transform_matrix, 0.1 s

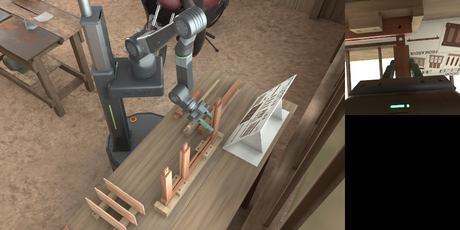R 403 -406 934, 72 -54 -42, 60 80 0, 40. Base. Camera 193 -1267 2072, 1 63 -77, 100 -4 -1
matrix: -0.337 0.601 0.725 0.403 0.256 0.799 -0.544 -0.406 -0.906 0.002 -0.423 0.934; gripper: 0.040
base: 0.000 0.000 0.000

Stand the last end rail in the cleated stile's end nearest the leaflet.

matrix: -0.352 0.601 0.717 0.403 0.261 0.799 -0.541 -0.406 -0.899 -0.003 -0.439 0.923; gripper: 0.030
